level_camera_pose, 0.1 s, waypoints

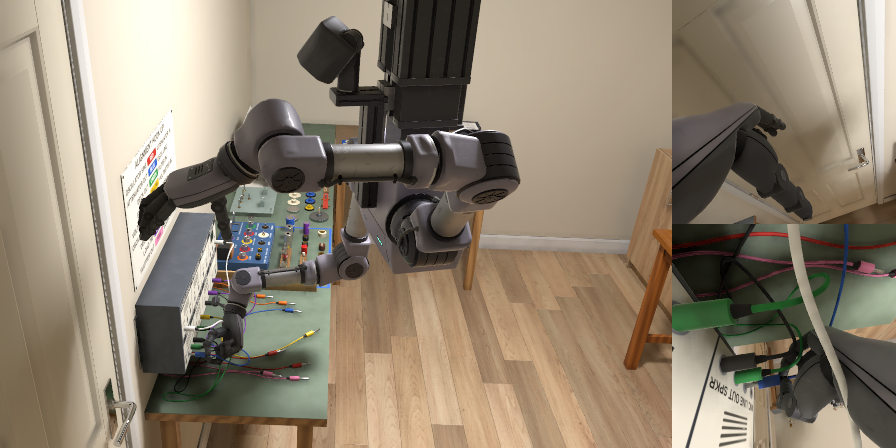R -305 1169 1417, -58 7 -81, 42 88 -22, 0, tips 13 39 107, 21 53 111, 5 45 63, -12 43 56, -28 41 51. L -207 483 889, -17 98 14, 98 16 8, 96, tips 15 12 123, 26 -105 124, 5 -106 125, -16 -106 122, -40 -102 103. Base. Camera 2103, 2 47 88, 100 -4 0
R424792604442507419542588478000t500500500i500500500m500500500r500500500l500500500 L448621472483598514598516508096t500500500i500500500m500500500r500500500l500500500 B500500500

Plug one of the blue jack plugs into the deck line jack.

R421791604442507419542588478000t503509496i499487491r500499501l500499500 L448621472483598514598516509096
